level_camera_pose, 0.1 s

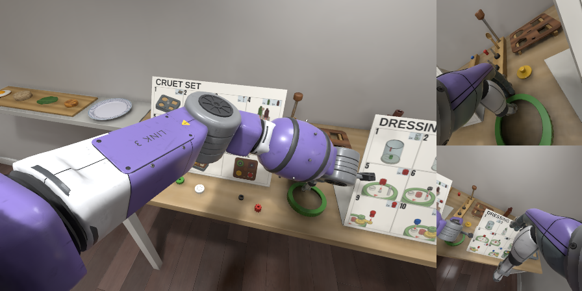R 379 97 156, 0 100 0, 47 0 88, 96, tips 15 -12 123, 21 106 124, 4 106 125, -13 107 122. L 264 500 382, 0 100 1, 0 1 -100, 22, tips 15 -28 124, 24 -65 126, 6 -66 125, -10 -40 66. Base. Head 28 42. Camera 1424, 0 67 74, 100 0 0
R595524289500600500547500588096t500500500i500500500m500500500r500500500 L566625345500600501500501400022t500500500i500500500m500500500r500500500 B500500500 E500500

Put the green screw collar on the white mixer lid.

L566625345500600501500501400014t500495500i500506500m500505500r500500501 E499499
